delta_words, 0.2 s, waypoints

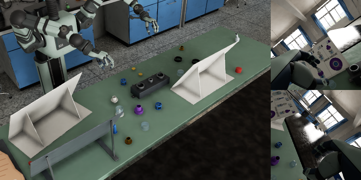R -144 787 1175, 33 94 -11, 89 -35 -30, 38, tips 13 14 104, 20 65 105, 5 64 105, -9 34 56. L 111 834 1651, 19 84 -52, -70 48 53, 40, tips 13 -13 104, 20 -65 105, 5 -66 105, -9 -34 56. Base. Camera 1097, 0 62 78, 100 0 0

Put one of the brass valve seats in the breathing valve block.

R right 0 tipaway 0 open 1t500500500i500500500m500500500r500500500 L right 6 down 18 near 9 tipaway 5 ccw 7 tipright 3 close 1t500500500r500500500 B500500500
